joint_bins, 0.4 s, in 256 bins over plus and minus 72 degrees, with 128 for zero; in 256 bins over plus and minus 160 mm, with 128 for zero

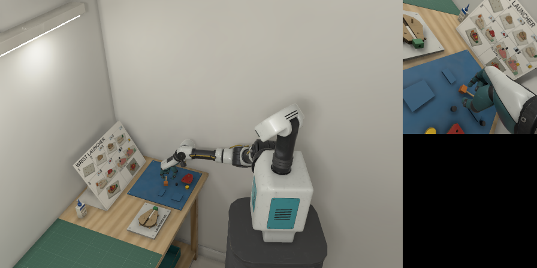R joints 7 46 72 58 -49 -21, 444 -550 55, 0 0 -100, 100 5 0, 18, tips 15 24 124, 15 70 126, 7 43 74, -10 40 66, -21 39 60. Torso joints 453. Base. Camera 251 935 1450, 1 -80 -59, -100 -2 1

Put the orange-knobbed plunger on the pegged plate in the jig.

132 125 123 127 128 124 47 128 128 128 128 128 128 128 128 128 128 128 128 128 128 128 128 128 128 128
